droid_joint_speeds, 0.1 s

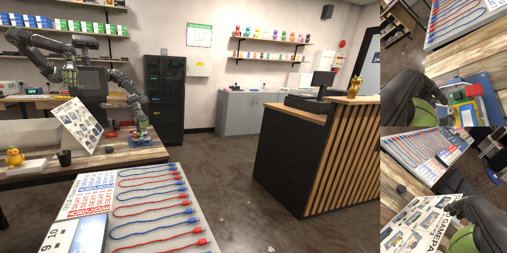R joints 142 24 -114 115 96 -69 87, 424 -44 1106, 0 0 -100, 100 0 0, 96, tips 15 -12 123, 21 106 124, 4 106 125, -13 107 122, -28 104 102. L joints 41 36 -33 86 25 -77 40, 597 307 818, -1 0 -100, -96 -27 1, 9, tips 15 -29 124, 15 -63 125, 6 -43 74, -10 -40 66, -21 -39 60. Torso joints 379. Base. Camera 1747 138 1244, -86 40 -32, 41 91 4

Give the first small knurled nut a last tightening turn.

[0.00, 0.00, 0.00, 0.00, 0.00, 0.00, 0.00, 0.00, 0.000, 0.000, 0.000, 0.000, 0.000, 0.000, 0.000, 0.000, 0.000, 0.000, 0.000, 0.000, 0.000, 0.000, 0.000, -0.04, -0.03, -0.02, -0.06, -0.05, 0.08, 0.01, 0.91, 0.000, 0.000, 0.000, 0.000, 0.000, 0.000, 0.000, 0.000, 0.000, 0.000, 0.000, 0.000, 0.000, 0.000, 0.000, 0.000, 0.000, 0.000, 0.00]
